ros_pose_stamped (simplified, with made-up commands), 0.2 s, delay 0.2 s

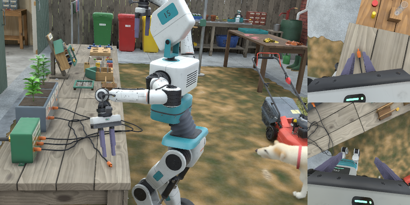R 342 -148 469, 0 0 -100, 0 -100 0, 128. L 58 660 56, -28 20 -94, 59 81 0, 30. Base. Camera -698 1882 775, 39 -86 -31, -90 -43 6
right_pose: {position: {x: 0.3416, y: -0.1483, z: 0.4694}, orientation: {x: -1.000, y: 0.000, z: 0.000, w: 0.000}}
right_gripper: {position: 0.1280}
left_pose: {position: {x: 0.0583, y: 0.6598, z: 0.0557}, orientation: {x: -0.304, y: -0.937, z: -0.054, w: 0.165}}
left_gripper: {position: 0.0303}
base: {forward: 0.0000, left: 0.0000, turn_left: 0.000}

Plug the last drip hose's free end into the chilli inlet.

left_pose: {position: {x: 0.0570, y: 0.6600, z: 0.0249}, orientation: {x: -0.304, y: -0.937, z: -0.054, w: 0.165}}
